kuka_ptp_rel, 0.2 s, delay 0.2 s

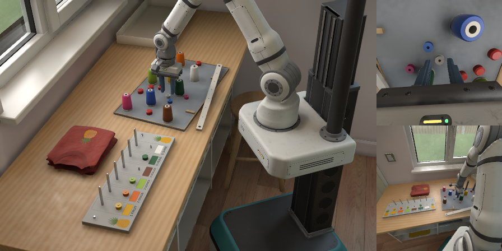R joints 49 29 119 0 33 -100, 360 -346 45, 0 0 -100, 78 -63 0, 31. Torso joints 457. Base. Camera 820 1350 1176, -24 -76 -60, -95 32 -2

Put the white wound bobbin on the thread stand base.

; hold
